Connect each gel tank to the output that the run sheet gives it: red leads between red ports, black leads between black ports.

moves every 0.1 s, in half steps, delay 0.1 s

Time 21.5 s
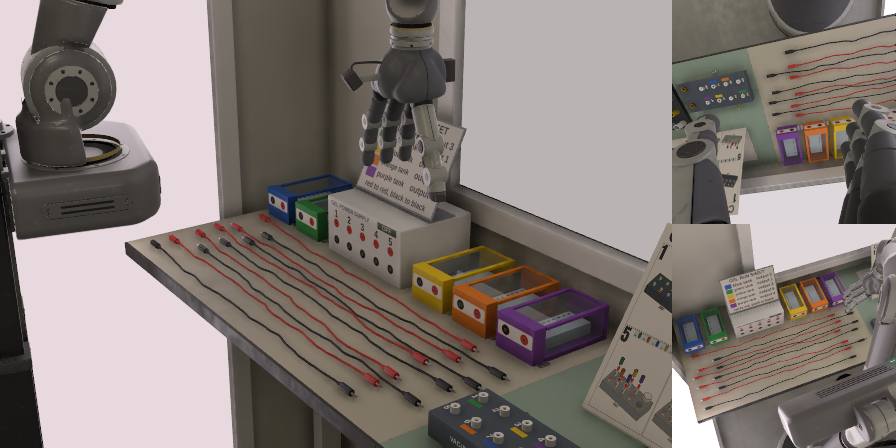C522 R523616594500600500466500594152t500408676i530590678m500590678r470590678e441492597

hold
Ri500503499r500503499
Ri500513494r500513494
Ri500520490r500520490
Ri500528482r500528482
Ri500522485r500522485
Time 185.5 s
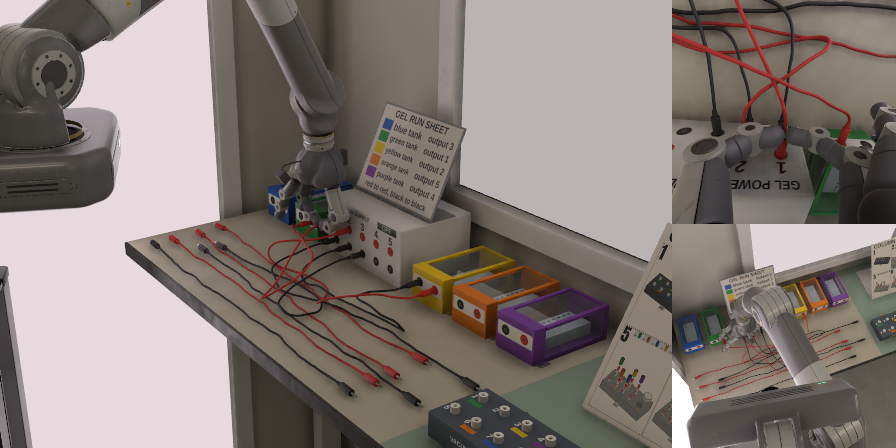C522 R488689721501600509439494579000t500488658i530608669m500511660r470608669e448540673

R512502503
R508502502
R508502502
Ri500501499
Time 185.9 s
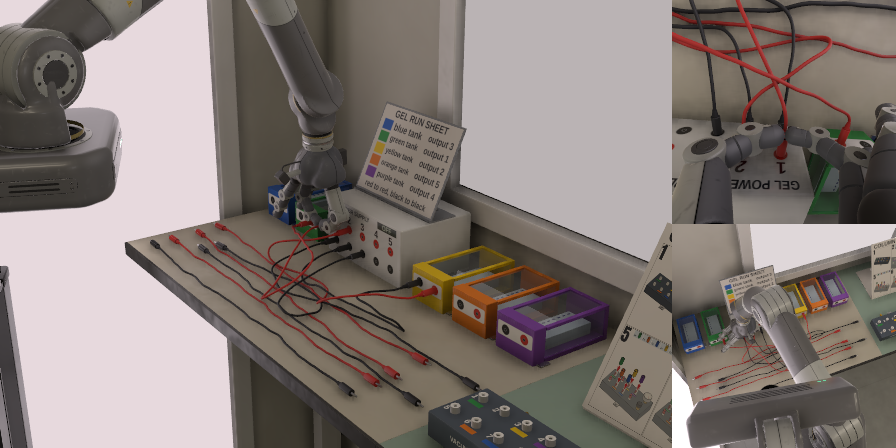C522 R488689721502600509439494579000t500488658i530611668m500511660r470611668e448539672

hold
R508502502
Rr500501499
R511502505i500501499r500502498
R513502505i500502499
R517502508r500503498
R520502509i500502499
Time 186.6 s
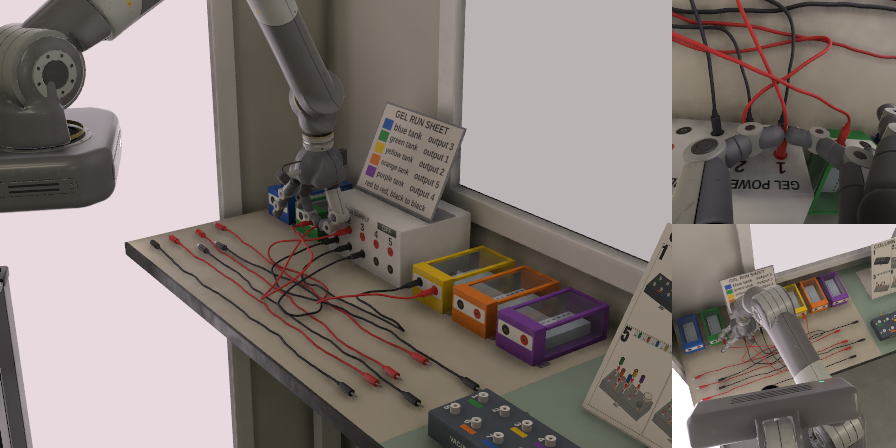C522 R488689721501600509439494579000t500488658i530613666m500511660r470612666e448540672

R524502510
R526500512i500502498
R530500513
R531500516
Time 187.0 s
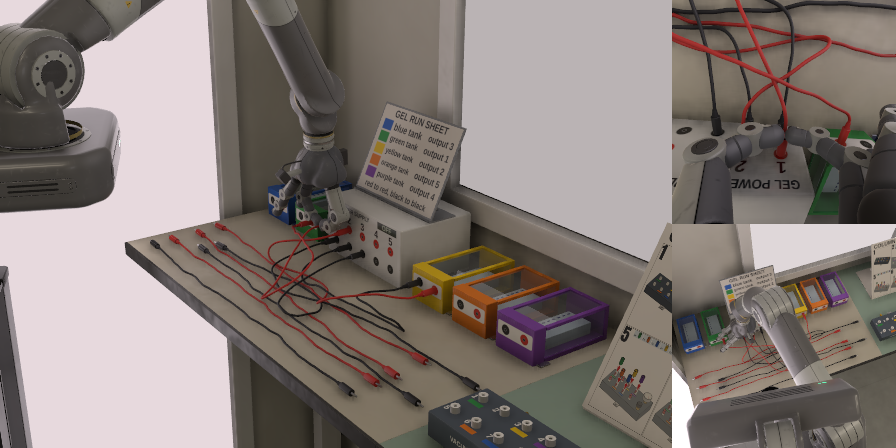C522 R488689721501600508439494579000t500488658i530615665m500511660r470615665e448540673

R528500513i500499500m500493497
R522502511
R519502508
R515502506
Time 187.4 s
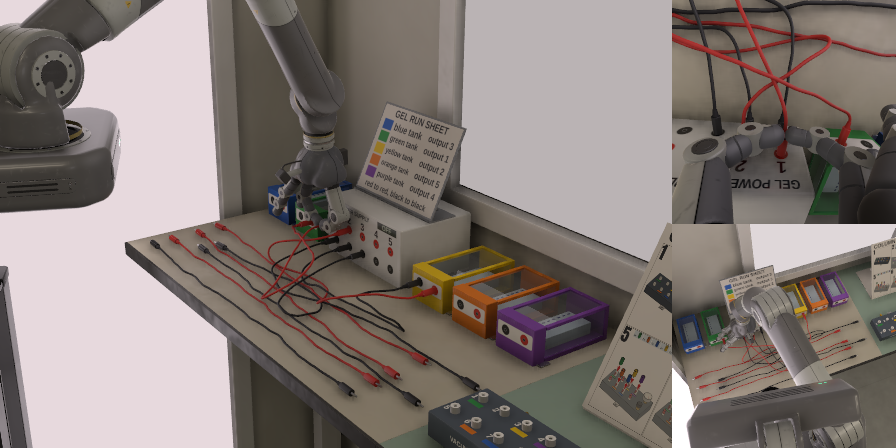C522 R488689721502600508439494579000t500488659i530615665m500512660r470615665e448540673

R512502503
R508502500
R506502499
hold
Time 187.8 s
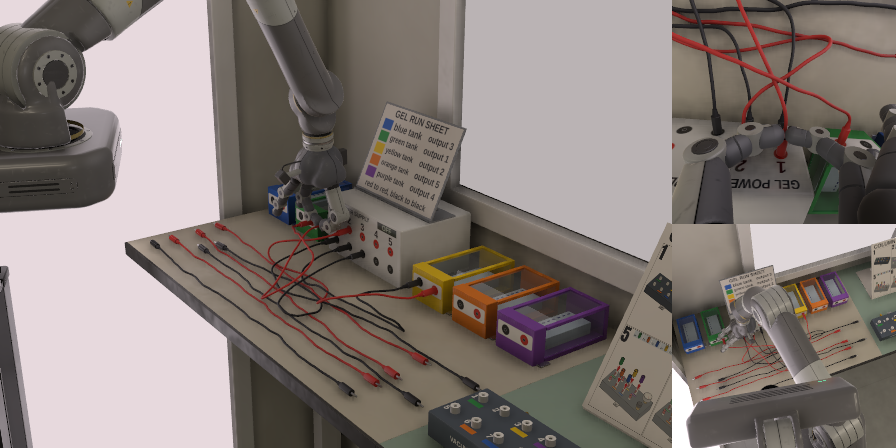C522 R488689721502600509439494579000t500488659i530614665m500511661r470615665e448539672

hold
R506504501i500501500
R504504499t500500498i500504498m500497498r500503497
Rt500495499i500507495m500503499r500508494
R502504499t500492499i500508493m500506499r500510492
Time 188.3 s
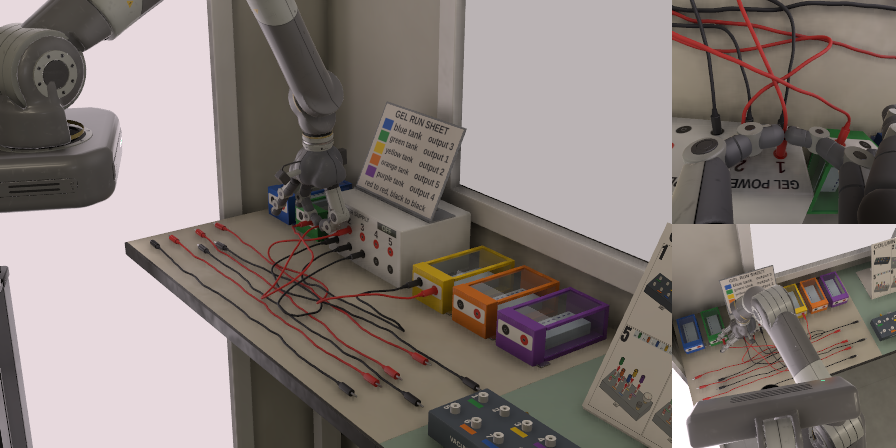C522 R488689721502600509438494578000t500488659i530616664m500511661r470615665e448539672

R503502497t500492499m500507500
R503502495t500492500
Rt500492501m500502501r500502498
R503500495501502502500
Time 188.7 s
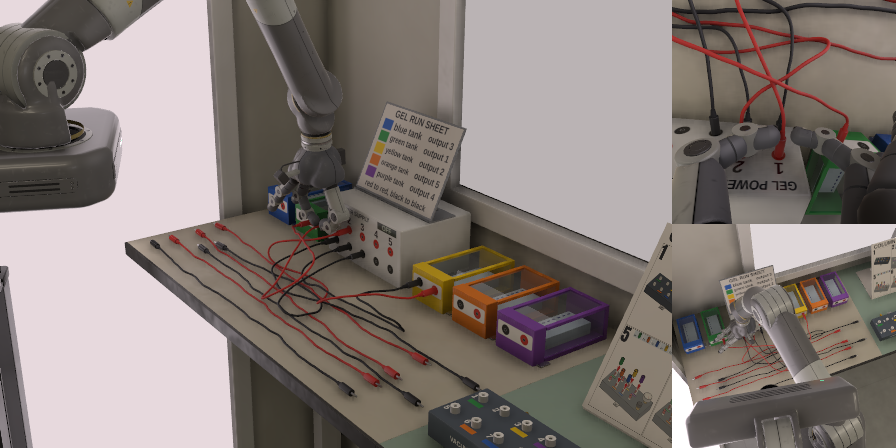C522 R487689721502600509438494578011t500483657i530624657m500518660r470623659e448539672

R505484495500516502500t500493502
R501466496500532502500t500494502
R479460503500552502500t500499501
R455466508499568504500t500502500e430468535
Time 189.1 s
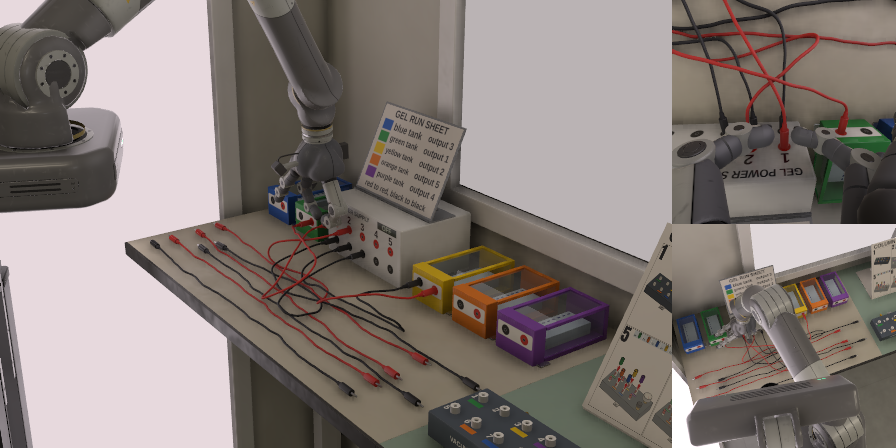C522 R487684720503600509453494588018t500477658i530624657m500518661r470623659e446536672

R420478518497574503500t500503500e408472548
R391486526497576503500t500503500e396476549
R375500526497576503500
R371514525499576504500
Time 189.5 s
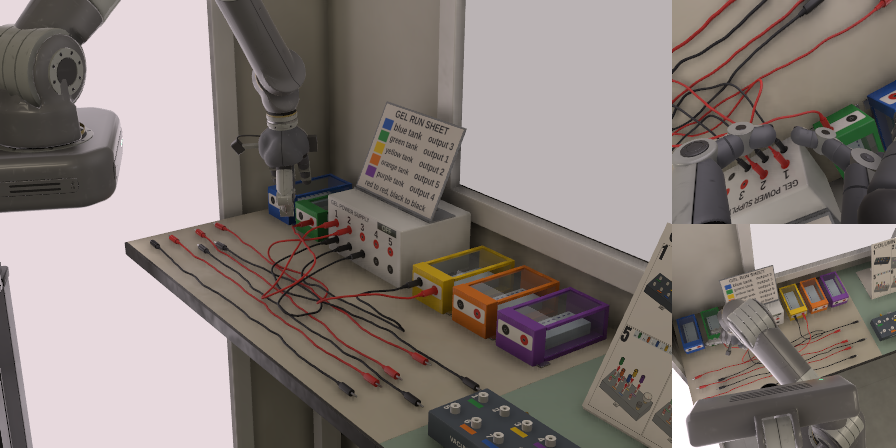C522 R468680724504600506509494599016t500479658i530624657m500518661r470623659e427529681

R378528522499576504500
R393536520499574504500
R423536515500558502500
R453530509501540502500
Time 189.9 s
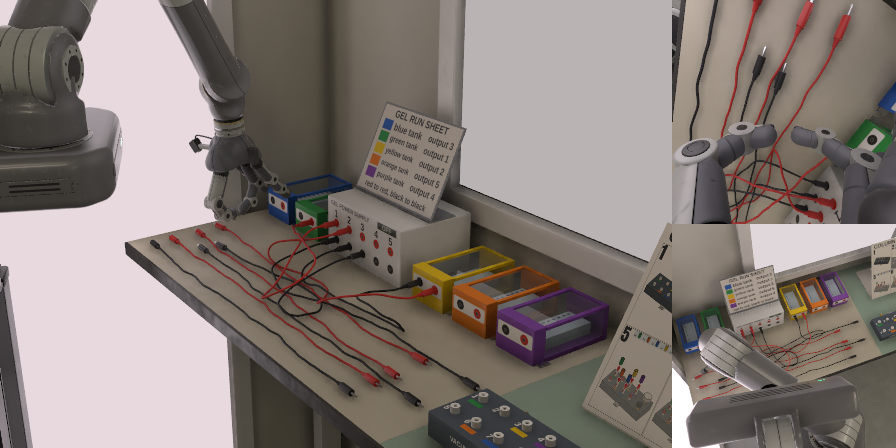C522 R443686729504600503561495579015t500480658i530624657m500518661r470623659e405531691

R479518503501522502500
R494506501
hold
hold
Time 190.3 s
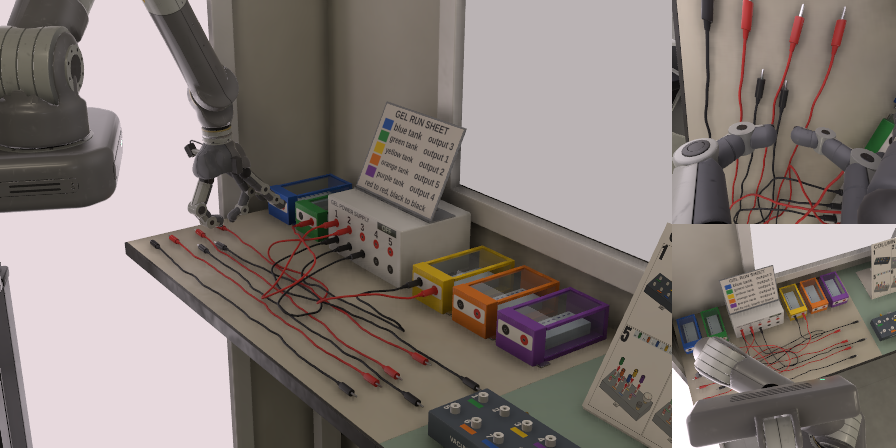C522 R438689730504600503572495569015t500480658i530624657m500518661r470623659e400535694

R500514500500506500500
R500530500500512500500
R500542500500512500500
R500544500500510500500e502536517
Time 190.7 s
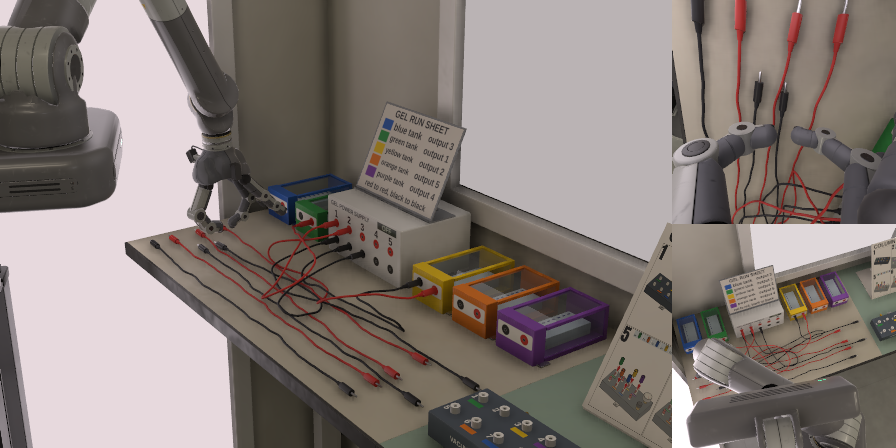C522 R438694730504600503576496565015t500480658i530624657m500518661r470623659e400537695

R500540500500506500500e503532515
R500534502502504500500e507528512
R500530500e510522509
R500526498e511516505
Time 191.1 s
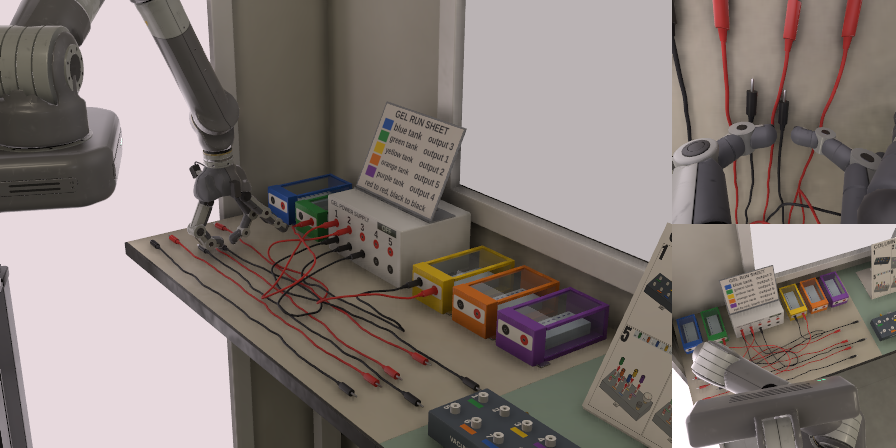C522 R438702730503600503579496562015t500480658i530624657m500518661r470623659e401545699

R500514498e508510502
Re502502500
hold
hold
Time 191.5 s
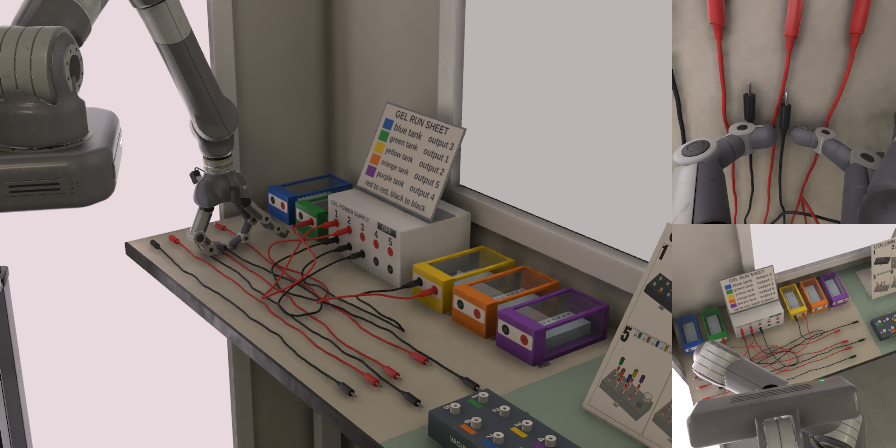C522 R438705730503600503579496562014t500480657i530624657m500518661r470623659e402547699

hold
Rt500499502
hold
hold
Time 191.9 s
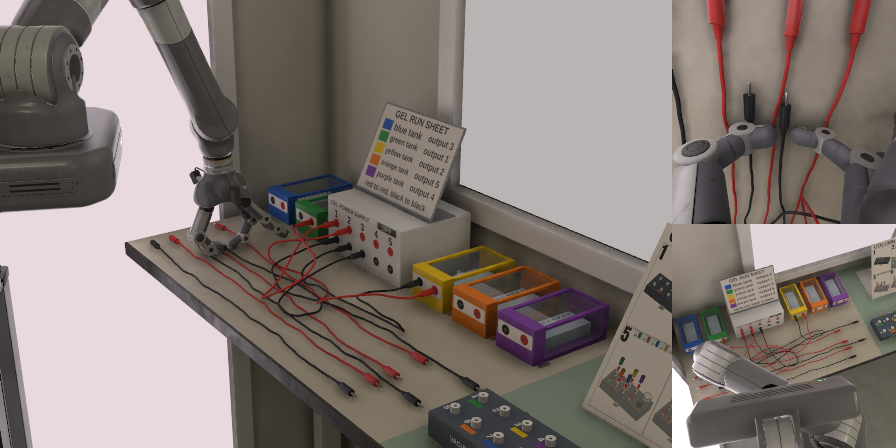C522 R438705730503600503579496562014t500480657i530624657m500518661r470623659e402547699

Rt500503502m500494500r500502498
Rt500503501
Rt500499501
Rm500494500
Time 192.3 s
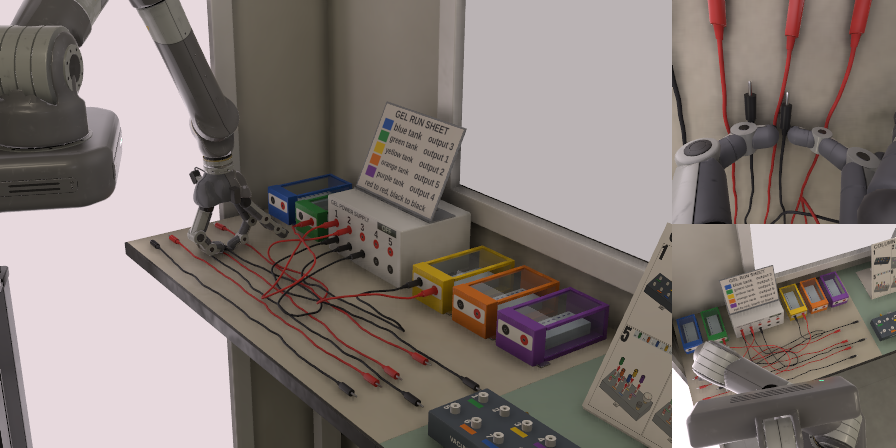C522 R438704730503600503579496562008t500482657i530624657m500513661r470622659e402547699

Rm500494500
Rm500494499
Rt500500501m500498499
Rt500503500i500497503m500496497r500501499
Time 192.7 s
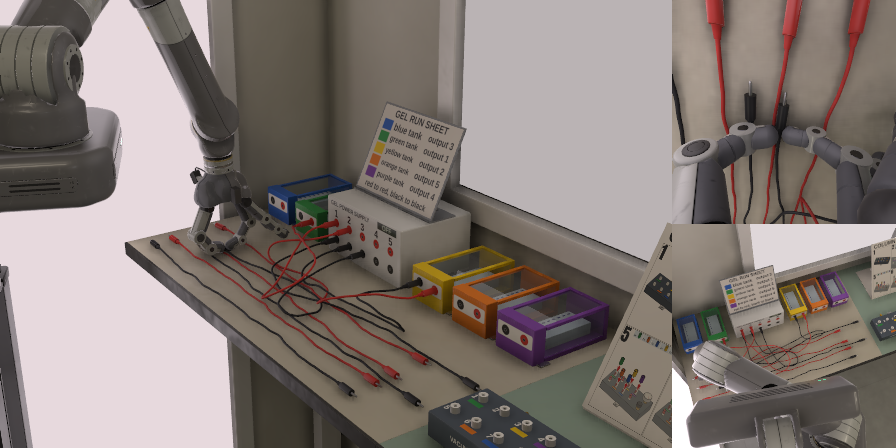C522 R438705730503600503579496562004t500481657i530624657m500508661r470622659e402547699

Rt500506499i500494505m500493496r500497503
Rt500506498i500493506m500491495r500493506
R500498500t500506499i500492506r500491507
R502484500i500492506r500491507
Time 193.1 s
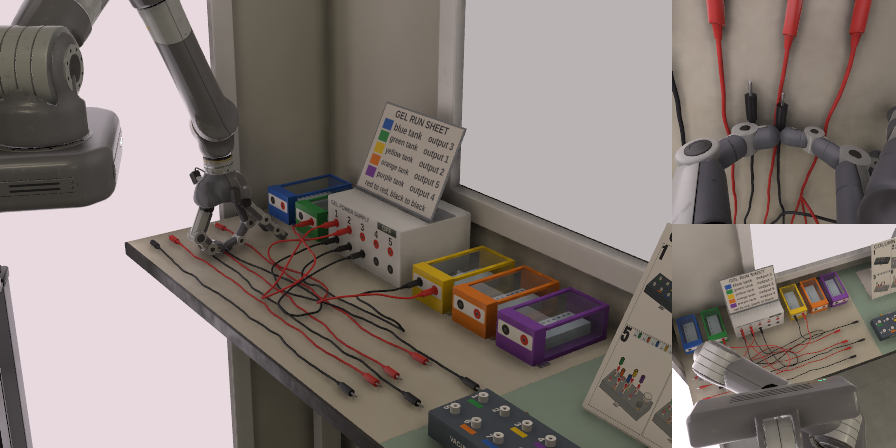C522 R438705730503600503579496562000t500483656i530619662m500506659r470618663e402547699

R502468500i500492506m500493496r500493505
R500458500t500503499i500492505m500495498r500495503
R499464498t500502499i500492505m500496498r500499501
R500480500i500492505r500499500
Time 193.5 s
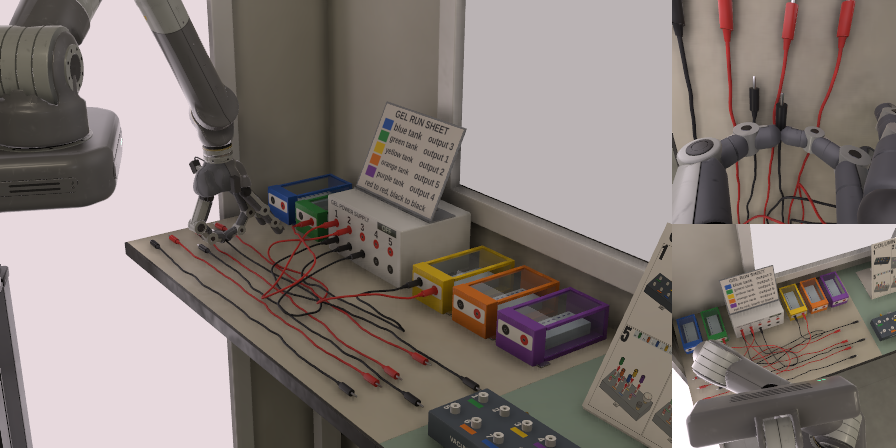C522 R438698730503600503579495562000t500484657i530609669m500506660r470609670e400543698

R500494502i500493504r500499501
Ri500496502r500499500
Rr500499501
Rr500503498
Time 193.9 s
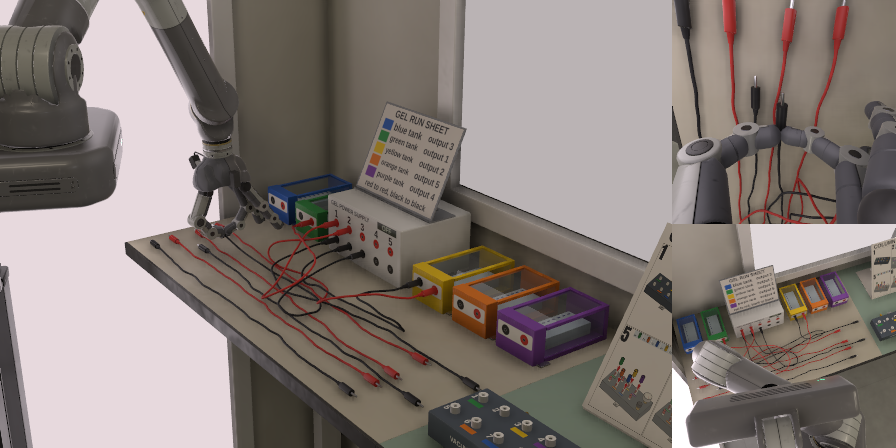C522 R438696730503600503579496562000t500484657i530602673m500506660r470608670e399541697

R497494497498504500500
R487480495496514499500
R477462494494526501500
R466442496491544502500m500495497
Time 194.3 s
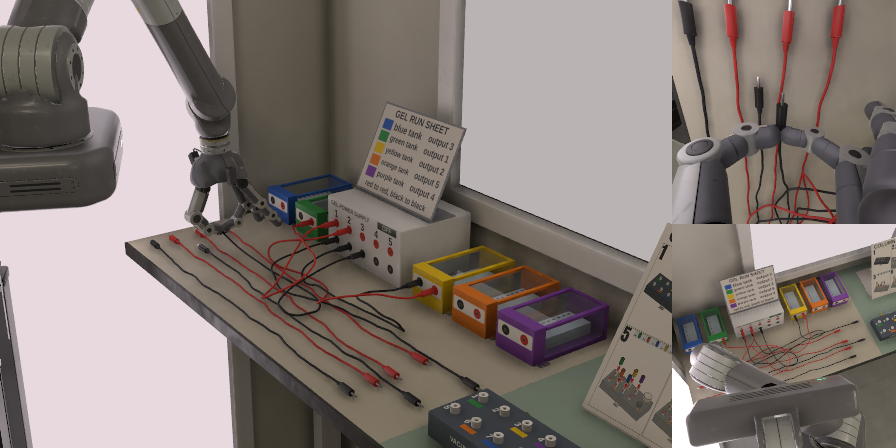C522 R436693730504600501583497556000t500484657i530602673m500506660r470612668e396540697

R466432504487560503500t500503499i500498501m500494497r500498501
R480440524486566505500t500504498i500496502m500493496r500497502
R500462545486568507500i500495503
R525490568488568509500t500505497i500495503m500492495r500496503
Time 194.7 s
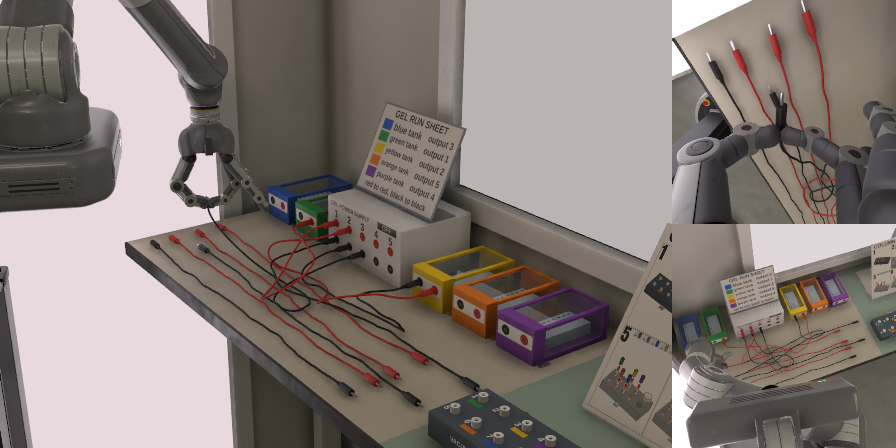C522 R431680732499600492599502514000t500484657i530600674m500506660r470610669e381537696

R542512582489566512500m500491494
R550528586491564512500r500498501
R552536586493564513500t500506497i500498500m500490494
R549542581497564514500i500499500r500501499
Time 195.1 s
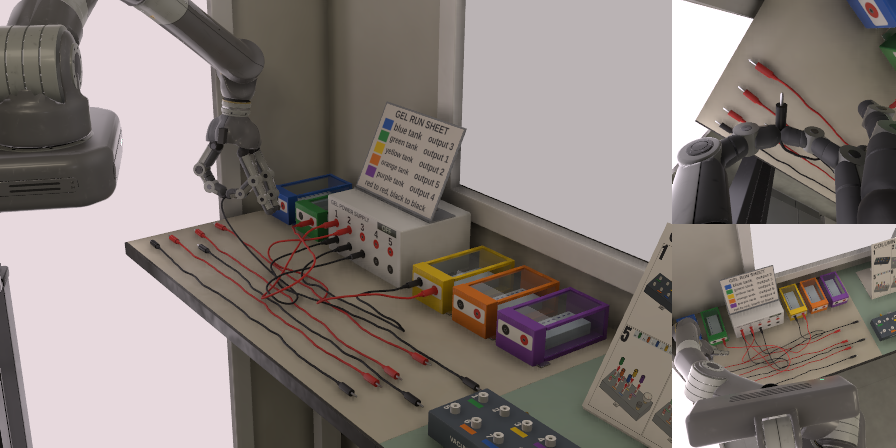C522 R439683750485598487593509463000t500484657i530596676m500506660r470606672e389554703

R547542573499566514500
R536536556501566515500
R524528538503562513500e546552495
R512522527504546509500
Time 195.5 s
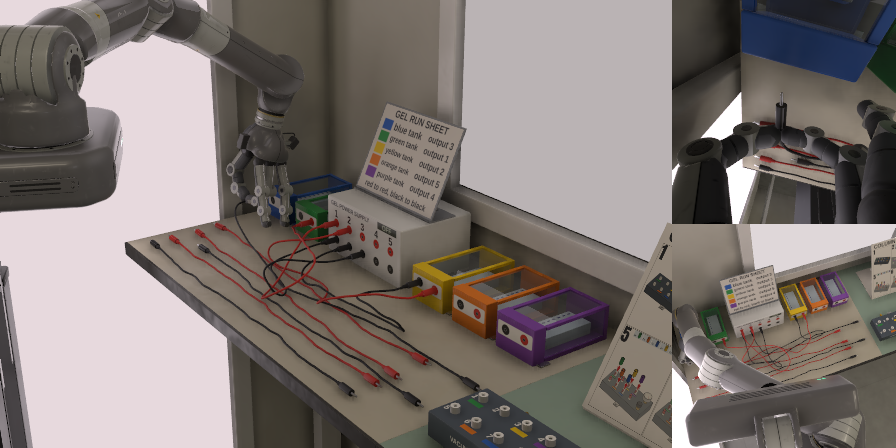C522 R447691764470595495563515424000t500484657i530595676m500506660r470603674e408576705

R503520521505530505500
R501512513503516503500
Rt500504498i500499500m500493496
Rt500503499i500501500m500495498r500506496
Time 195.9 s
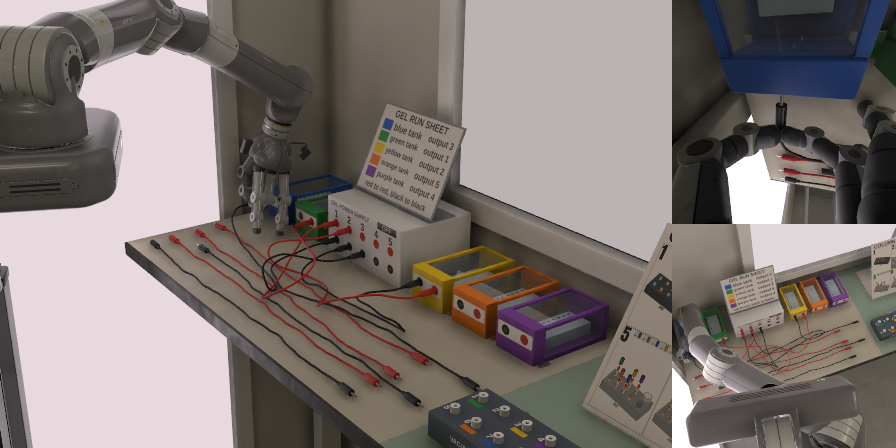C522 R448695768466594502545518413000t500484657i530595676m500506660r470603674e411582704

Ri500504498r500507495
R501500502i500506498r500508495
R503500507i500505497r500508495
R503500513
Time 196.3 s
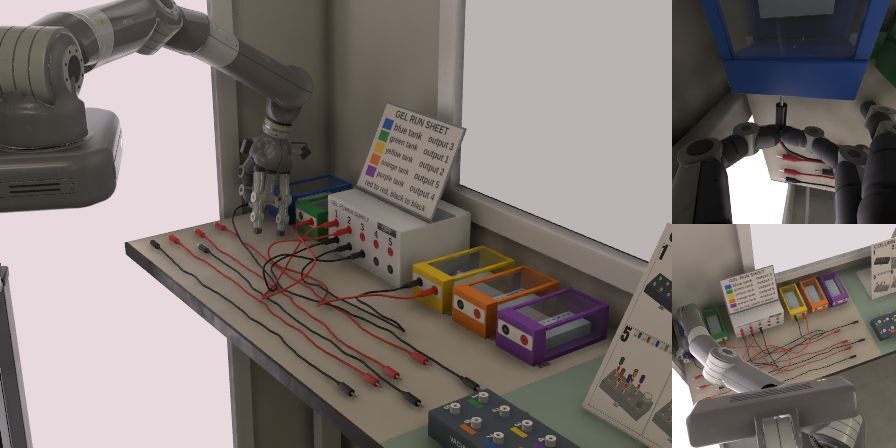C522 R448694769466594503546519413000t500484658i530599674m500506660r470606672e412582704

R502500517
R503500515i500502499r500502498
R502498511
R503500505
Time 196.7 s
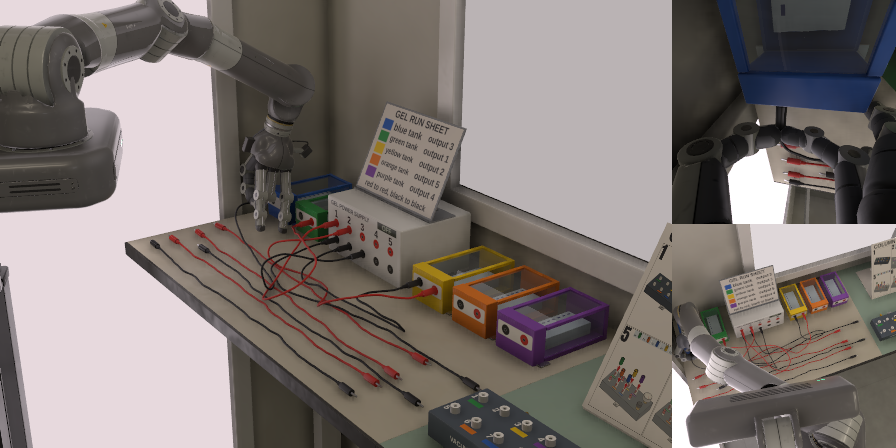C522 R449694772466594503546519413000t500484658i530601673m500506661r470609669e414585703

R503502503503502497500
R505502503504502493500
R506502501503502488500
R509506496503504486500
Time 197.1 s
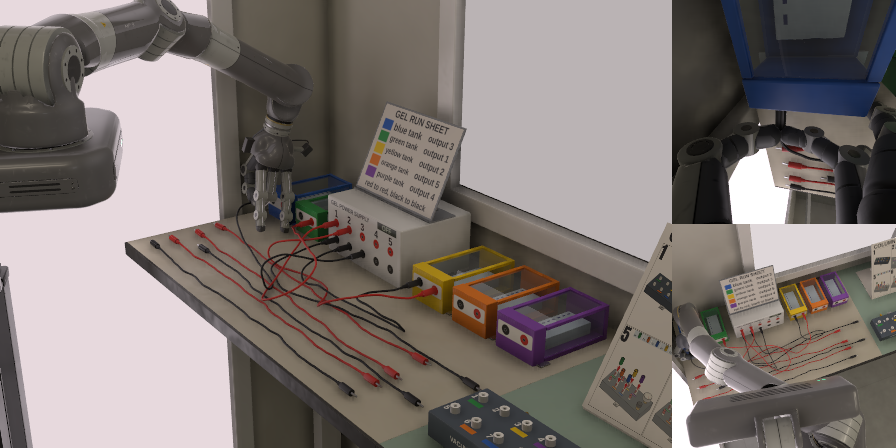C522 R449695773469595504545519413000t500484658i530602672m500506661r470606672e413584704

R507504497502504490500
Rt500504498i500499501m500494496
R504500499i500497502r500504497
Rt500505497i500495503m500492495r500503498
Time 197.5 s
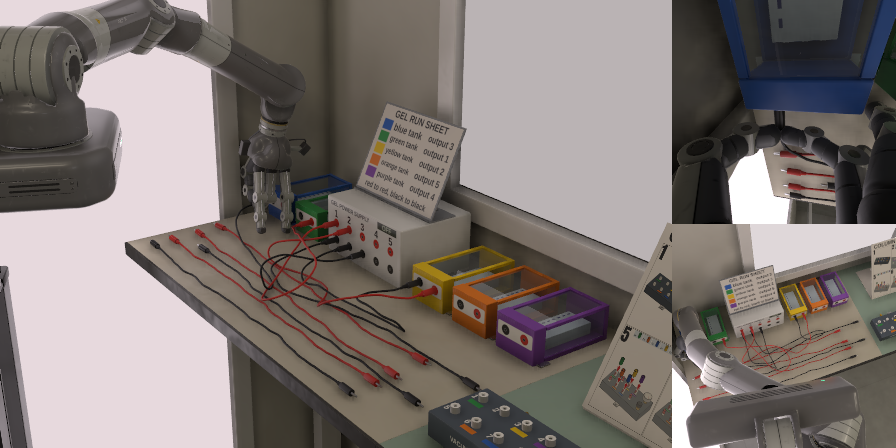C522 R450696773475597506545517412000t500484658i530602673m500506661r470606672e408582705

R506500499500500498500t500506496i500495502m500490494
R508500500502502490500t500508496i500496502m500489493
R510498502505506481500i500497501r500503498
R511496505505506479500
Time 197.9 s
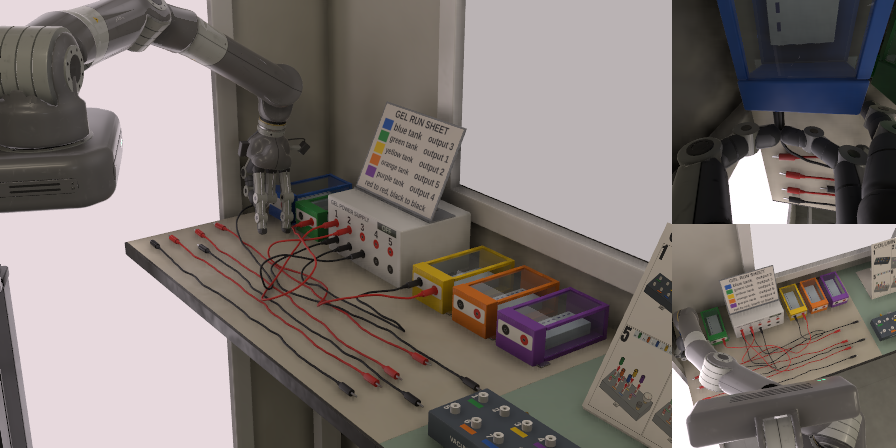C522 R451696773480598508545516412000t500484658i530597675m500506660r470605672e406580705

R514496503502506484500t500508495
R518496504503504488500
R523496506
R525492508
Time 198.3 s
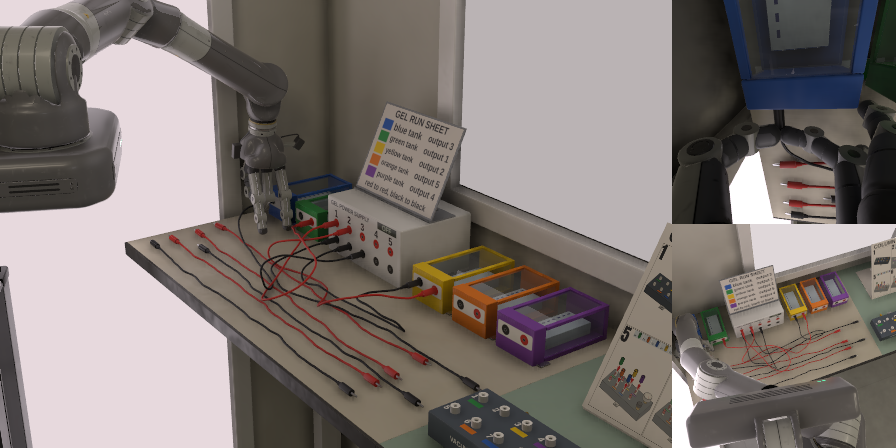C522 R451696773490599510544514411000t500484659i530595676m500506660r470605672e398577706

R529492509
R531492509
hold
R521496505
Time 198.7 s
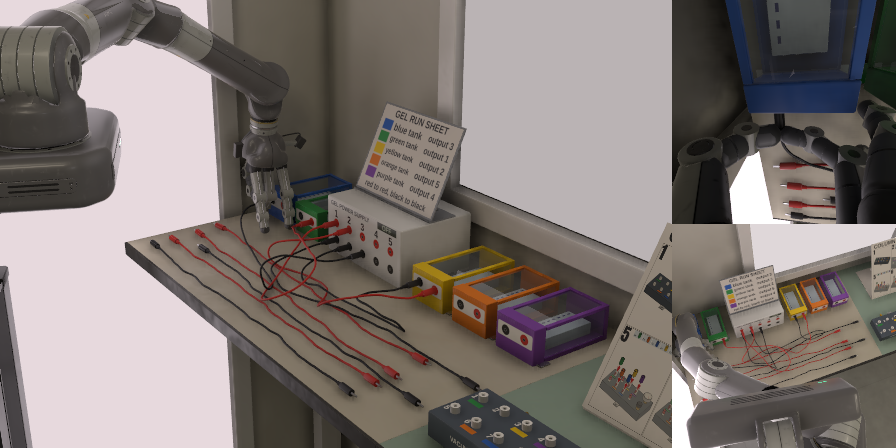C522 R452696774490599510544514411000t500484659i530595676m500506661r470605672e399578706

R518496502
R512496501
R508498500
R507498497
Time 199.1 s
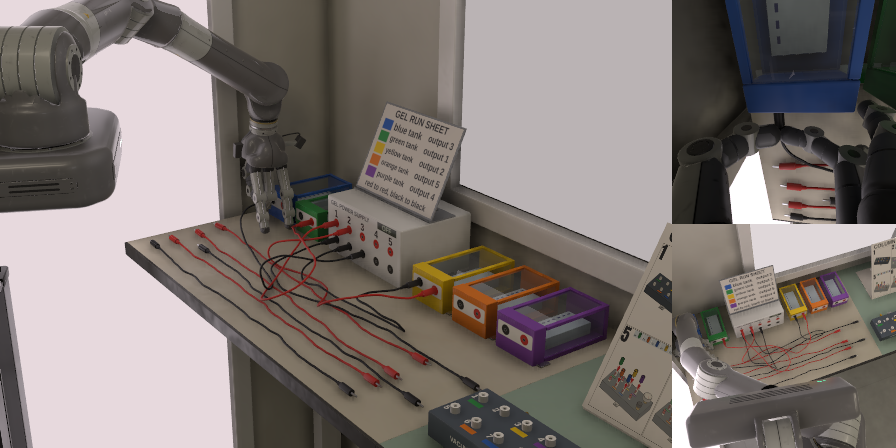C522 R452696774491599510544514411000t500484659i530595676m500506660r470605672e399577706

hold
R506498499
hold
hold
R500500500500500500500
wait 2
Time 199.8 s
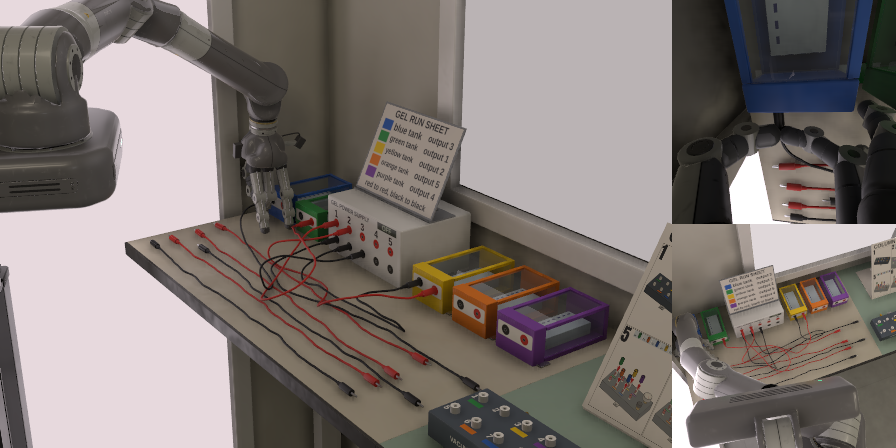C522 R452696774491599510544513411000t500484659i530595676m500506660r470605672e398577706

hold
Rt500505497m500492496r500502499
Rt500501499m500498499r500501500
Rt500499500m500501500
Rt500497500m500503500
Rt500496500m500504500
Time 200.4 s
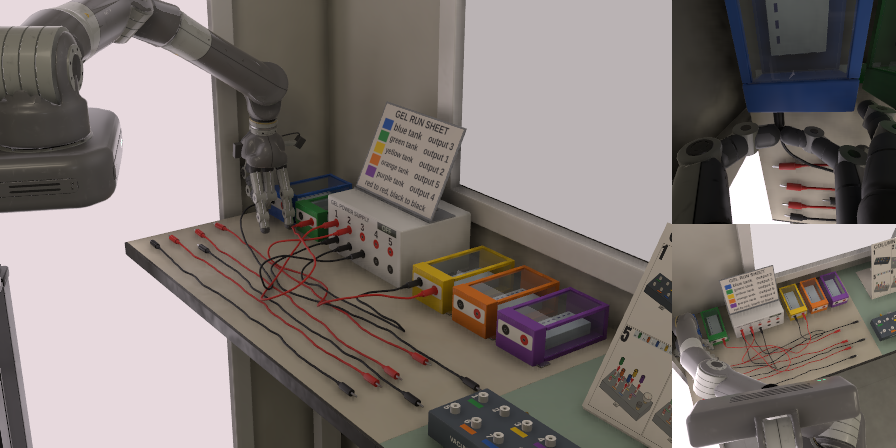C522 R452696774491599510544513411000t500483659i530595676m500506660r470605672e398577706

Rt500494500i500504498m500508500r500503498
Rt500494500i500515492m500510500r500508494
Rt500499499i500517491r500514490
Ri500516490r500512492
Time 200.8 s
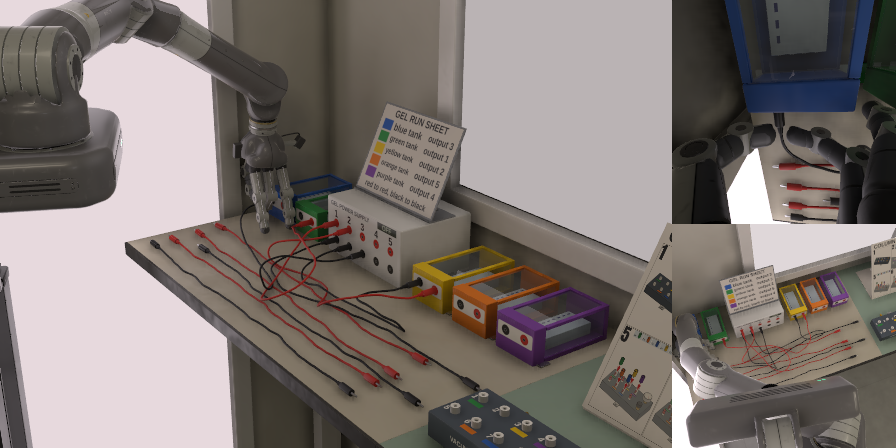C522 R452696774491599511544513411014t500478659i530603672m500515660r470607671e398577706

Rt500502499i500515490r500510493
R500498498i500513490r500506495
R502490499t500501500r500508493
R504482499r500507494
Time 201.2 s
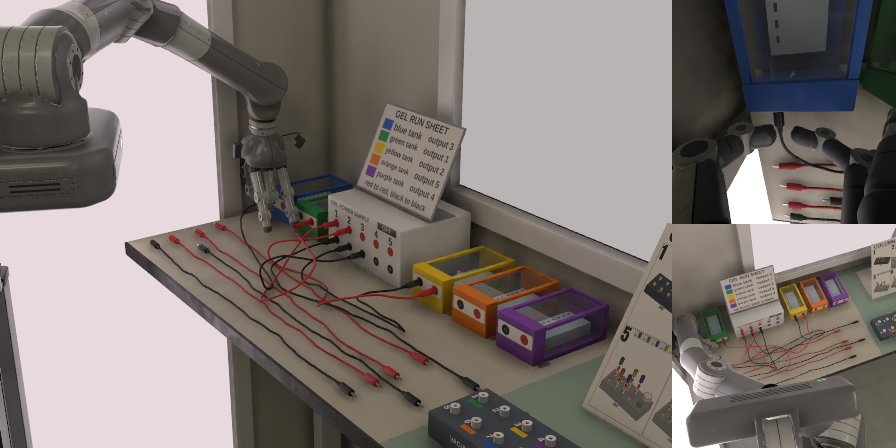C522 R452696773491599510544513411015t500479658i530622659m500518660r470618663e398576706

R505478497i500504496
R503476495
R500478492
R499480485i500503497
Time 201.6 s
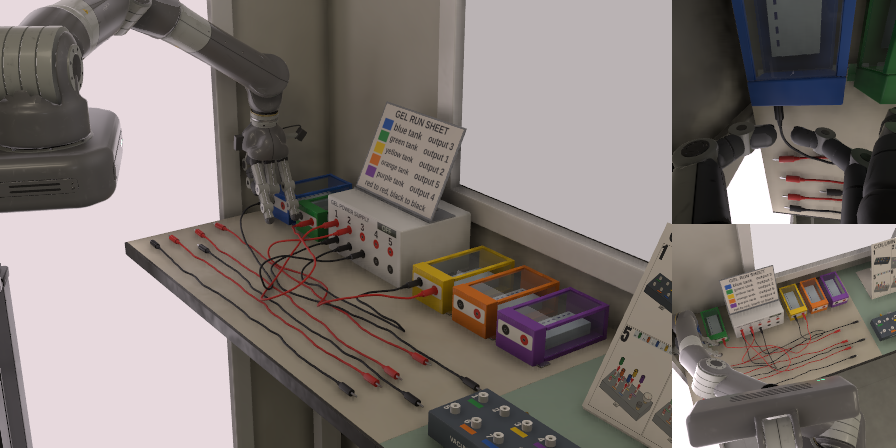C522 R453691773491599511544514411015t500480658i530621660m500518660r470625657e398573706

R499482477498496500500i500503497
R500480473498488500500
R498478467498478500500i500503497
R497474462498468500500
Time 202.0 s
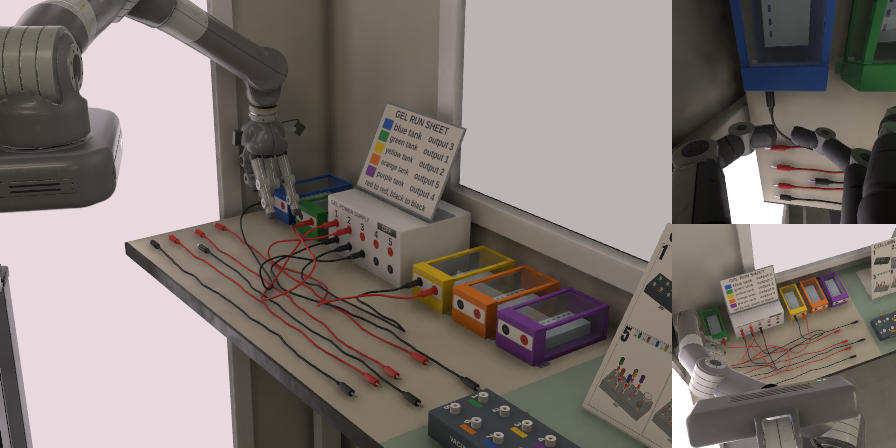C522 R453686768491599510550513414015t500480658i530620661m500518660r470625657e396567705

R496470458498456500500i500503497
R496468456499446498500i500503497
R494468455499436498500i500503497e501454488
R492468455496428499500i500503497
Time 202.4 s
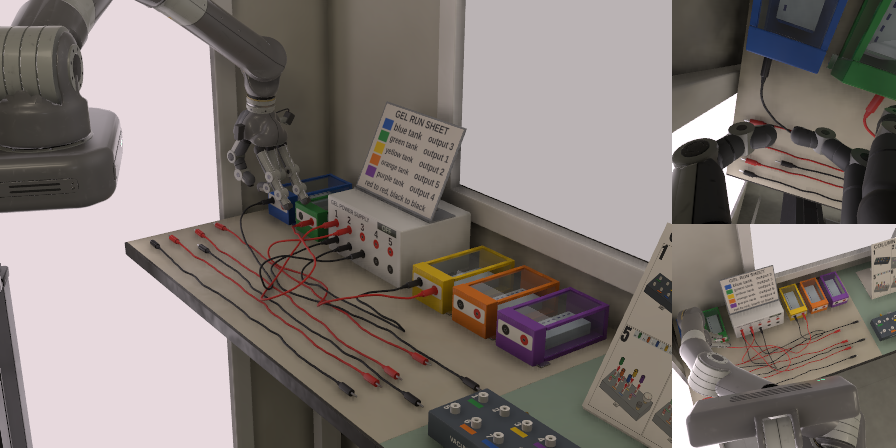C522 R452680758490599506577511438015t500480658i530618663m500518660r470625657e396556703

R490470455497426497500
R490470455499426498500
R490468455499424498500
R488468456499424498500i500506495
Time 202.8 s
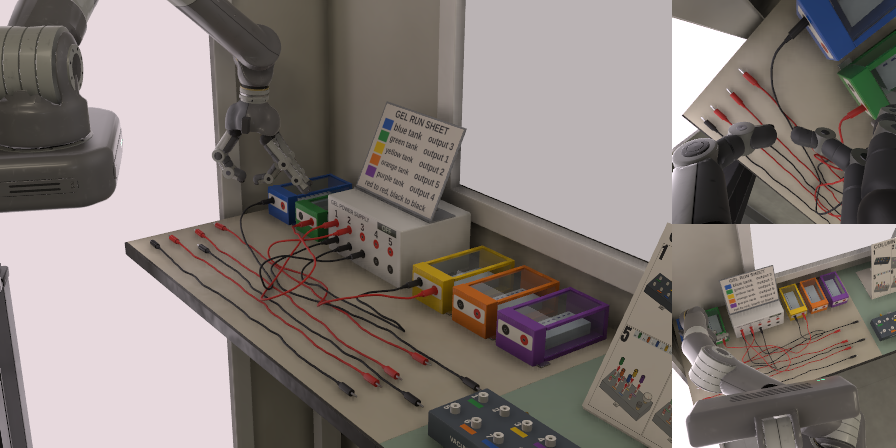C522 R449673748491600499599509490015t500480658i530616665m500518660r470625657e397545699

R486470456499424498500e496450474
R484470455500426498500e494450472
R482470455500426498500i500505496
R480470456500426498500i500505496
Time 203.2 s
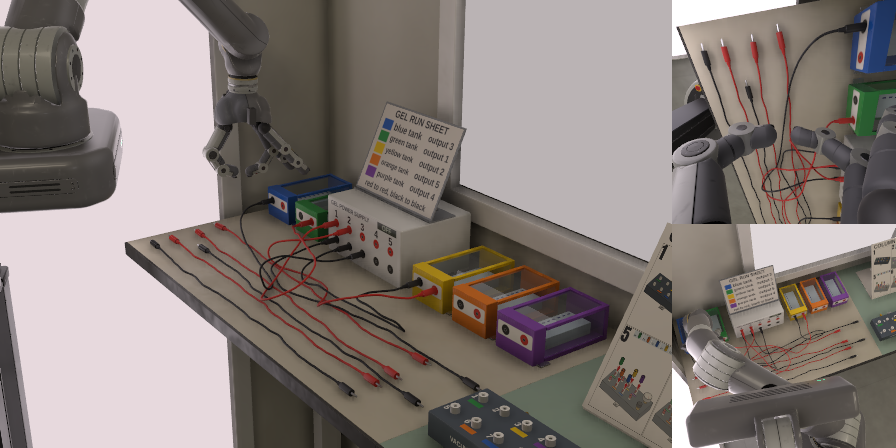C522 R446667738495600496588506546015t500480658i530618663m500518660r470625657e396532693

R479472458500426500500i500505496
R477474460500424500500i500504496
R476476462500424498500
R473480465500426498500
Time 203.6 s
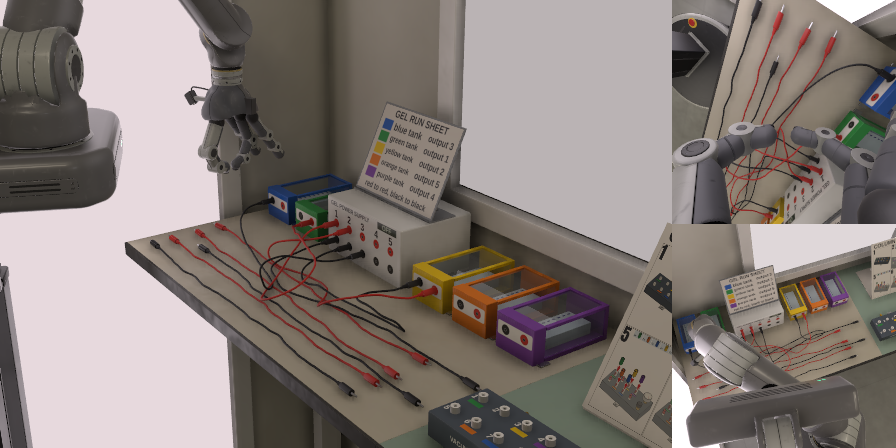C522 R441661729499600495548505588015t500480658i530623658m500518660r470625657e397520684

R473484473500426500500e503468468
R476490482502426500500e506474473
R478496491502426500500e511480478
R478502497501426502500e518488484
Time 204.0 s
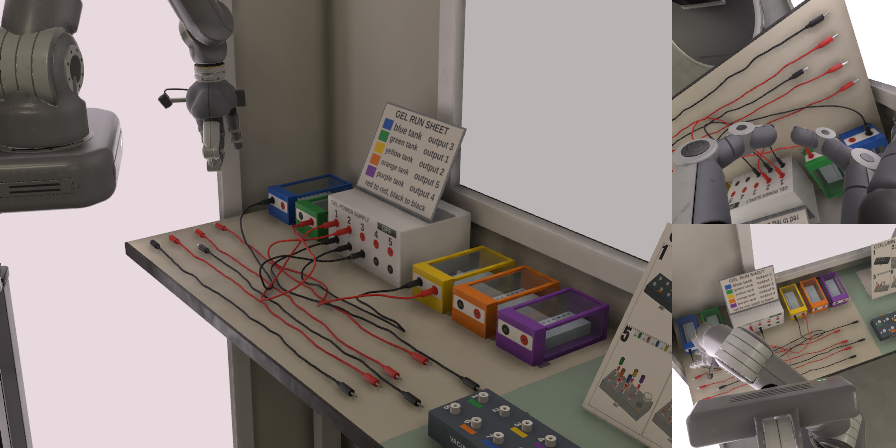C522 R437658724502600497499503600015t500480658i530624657m500518660r470625657e398512676

R480508506501426502500
R483514512501426502500
R485520519501426502500
R488524526501426502500
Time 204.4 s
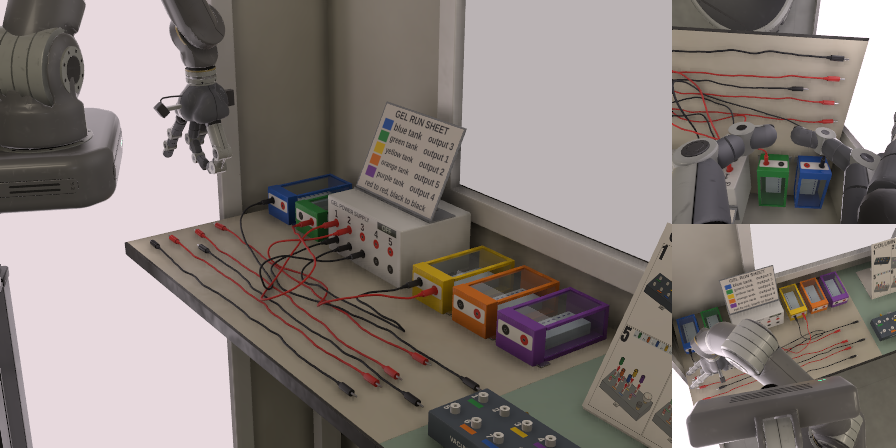C522 R432659725502600500444501583015t500480658i530624657m500518660r470625657e403511673

R492528535501426502500
R497530540501424502500
R501534541501426504500e538538523
R502534544501426504500e537542525
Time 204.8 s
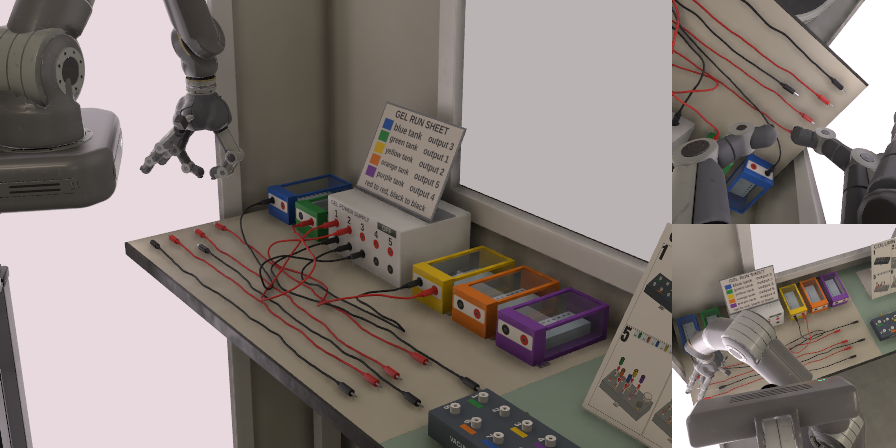C522 R430666734500600500405499532015t500480658i530624657m500518660r470625657e412516677

R502534544501426502500
R504534542501428502500
R506534543500436502500
R508532543500446502500
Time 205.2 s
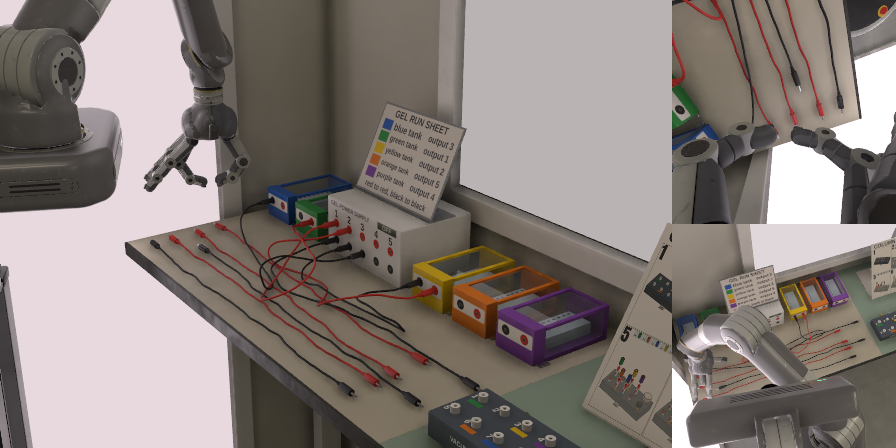C522 R431674743497600499403497477015t500480658i530624657m500518660r470625657e420526682

R507530541500458502500
R510528537502468500500
R509526533502480500500
R506522528500490500500
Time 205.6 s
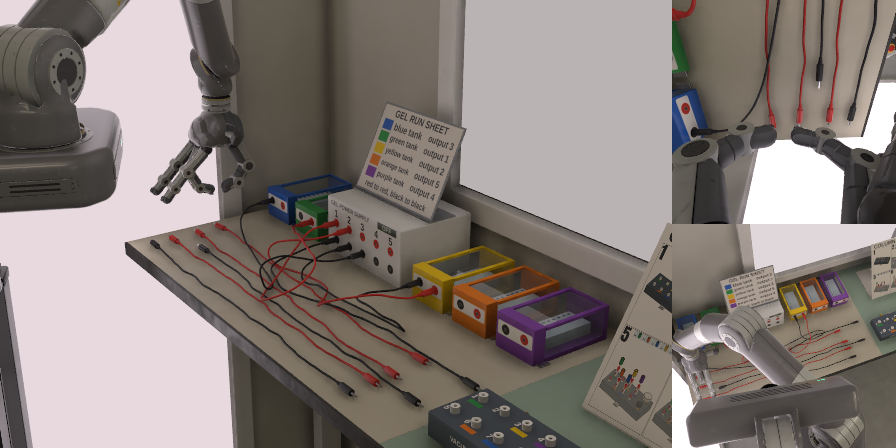C522 R433681752497600498414496449015t500480658i530624657m500518660r470625657e425537687

R505516522500496500500
R505512515
R503510513
R502508511
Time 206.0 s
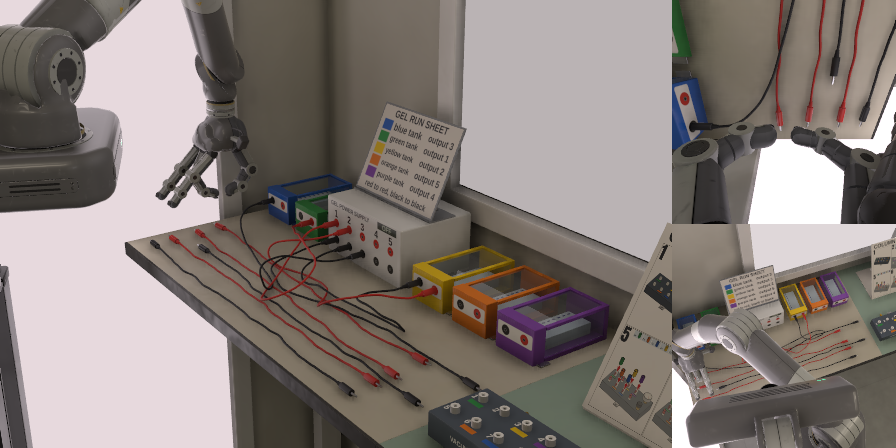C522 R434684756496600497416495446015t500480658i530624657m500518660r470625657e426544690

hold
hold
hold
hold
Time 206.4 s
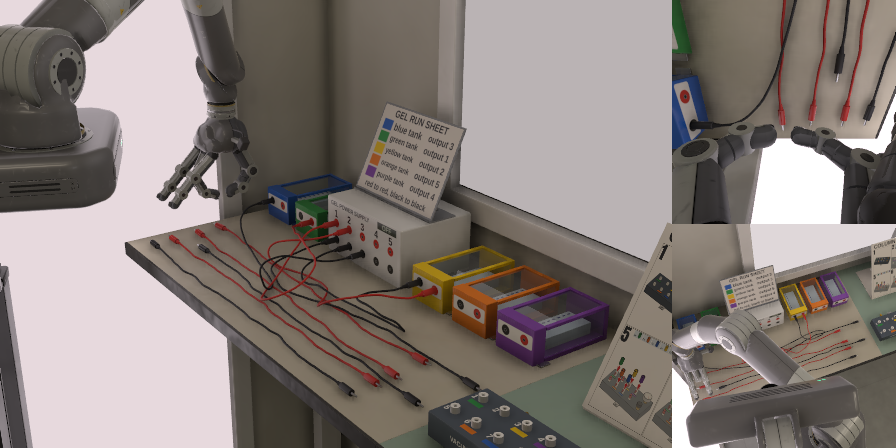C522 R434685758496600497416496446015t500480658i530624657m500518660r470625657e426546691

hold
R502500499
hold
hold
hold
